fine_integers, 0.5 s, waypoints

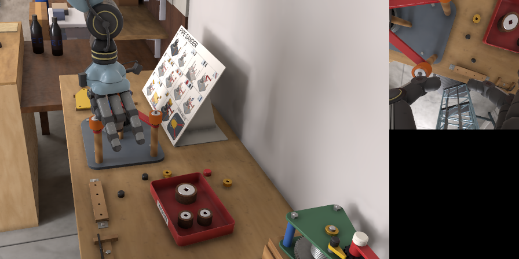R 472 -173 1019, 0 0 -100, -38 -92 0, 49, tips 0 -37 158, 30 123 158, 0 35 160, -30 120 161. Camera -220 -833 1572, 75 43 -51, 53 -84 7
47241,-17312,101916,-30806,6129,52,4854,0,-3683,15815,3034,12298,15781,0,3501,16013,-3034,12014,16099

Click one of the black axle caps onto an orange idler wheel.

43782,-24629,90521,-30524,7837,70,4789,0,-3630,15823,3034,12366,15703,0,3475,16009,-3034,12520,15670
